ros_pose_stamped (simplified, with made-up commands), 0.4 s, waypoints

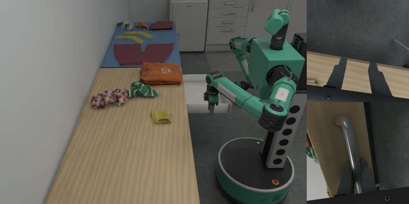R 202 -351 697, 91 -1 -40, -40 0 -91, 12. L 461 283 985, 1 -1 -100, -1 100 -1, 38. Base. Camera 733 1521 1896, 3 -82 -57, -100 -2 -3
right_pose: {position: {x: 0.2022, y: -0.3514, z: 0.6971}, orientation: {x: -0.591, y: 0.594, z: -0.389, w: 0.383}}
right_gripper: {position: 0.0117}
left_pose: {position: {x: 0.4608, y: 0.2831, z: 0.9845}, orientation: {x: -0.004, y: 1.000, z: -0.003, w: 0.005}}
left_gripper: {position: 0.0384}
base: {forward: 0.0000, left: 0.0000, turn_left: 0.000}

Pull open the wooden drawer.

right_pose: {position: {x: 0.1864, y: -0.3514, z: 0.6976}, orientation: {x: -0.593, y: 0.596, z: -0.386, w: 0.381}}
right_gripper: {position: 0.0000}
left_pose: {position: {x: 0.4604, y: 0.2831, z: 0.9848}, orientation: {x: -0.004, y: 1.000, z: -0.003, w: 0.005}}
base: {forward: 0.0002, left: 0.0000, turn_left: 0.001}
